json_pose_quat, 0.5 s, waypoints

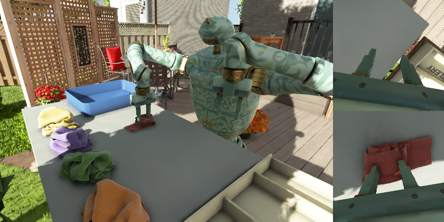R 531 -108 838, 0 0 -100, 100 1 0, 40. L 444 288 972, 0 0 -100, -35 94 0, 50. Base. Camera 975 620 1232, -58 -72 -39, -78 62 1
{"right": {"position": [0.531, -0.108, 0.838], "rotation": [0.002, 0.705, 0.709, 0.000], "gripper": 0.040}, "left": {"position": [0.444, 0.288, 0.972], "rotation": [0.001, 0.179, -0.984, 0.002], "gripper": 0.050}, "base": [0.000, 0.000, 0.000]}

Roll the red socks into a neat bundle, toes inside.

{"right": {"position": [0.530, -0.109, 0.838], "gripper": 0.027}}
